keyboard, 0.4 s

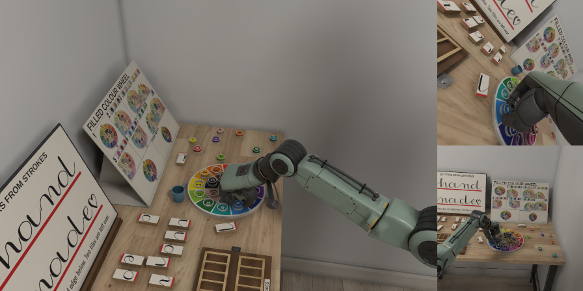R 70 780 805, 9 96 28, -95 0 31, 12, tips 18 34 148, 21 76 150, 9 54 76, -14 52 68. Base. Camera 815, 1 59 81, 100 -2 0

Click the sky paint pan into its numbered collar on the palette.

> d9 r41 w21 k1 e1 z10 thumb 1 -8 1 index -1 9 1 middle 0 -1 6 ring 0 -1 6
